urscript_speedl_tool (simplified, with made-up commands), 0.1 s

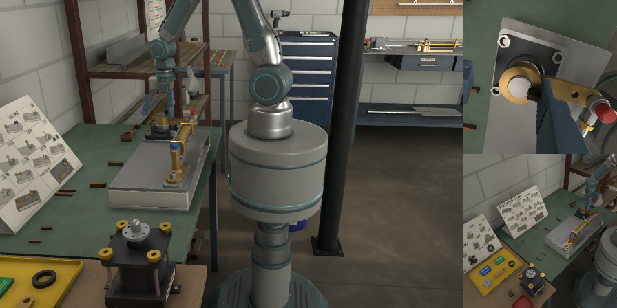R -234 466 1384, 2 100 0, 100 -2 -8, 84. Base. Camera 1441, 0 41 91, 100 0 0

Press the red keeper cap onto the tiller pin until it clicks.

speedl(in_tool([0.000, 0.039, 0.006, 0.00, 0.00, 0.00]), a=5)
rq_move(16)
set_base([0.004, 0.000, 0.01])
